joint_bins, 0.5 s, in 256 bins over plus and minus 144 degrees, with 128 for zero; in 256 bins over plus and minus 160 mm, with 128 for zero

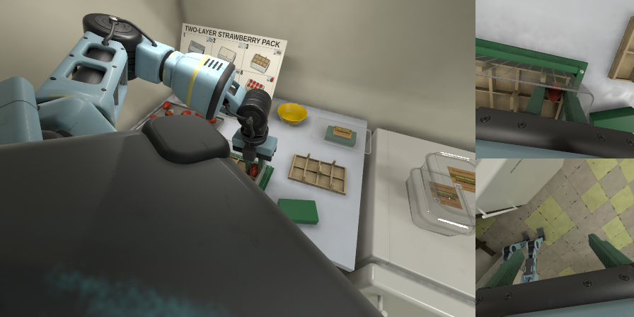R joints 9 108 14 132 105 -80 44, 330 -373 200, 0 0 -100, 0 -100 0, 110. L joints 119 69 -120 121 -99 66 80, 393 336 40, 4 -5 -100, 46 -89 6, 30. Torso joints 462. Base. Head 53 50. Camera 125 62 526, 39 52 -76, 80 -60 0

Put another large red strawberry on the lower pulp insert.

128 128 128 128 128 128 128 255 130 129 130 129 130 131 127 70 128 128 128 128 128 128
